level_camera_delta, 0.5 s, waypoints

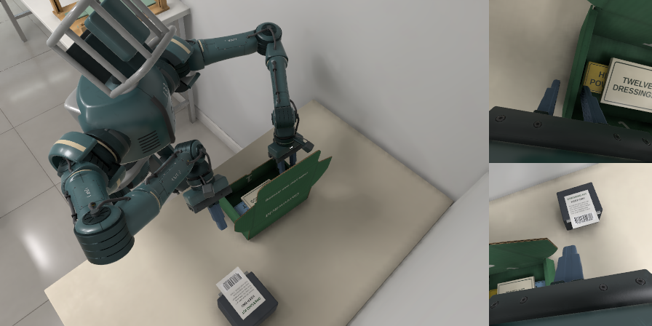R -36 869 406, 37 76 -54, -81 -2 -59, 0. L 170 991 668, 16 96 -21, -79 0 -61, 36. Base. Camera 1046, 2 82 57, 100 -3 0

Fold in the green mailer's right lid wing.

R524512495 L499501500500500500464
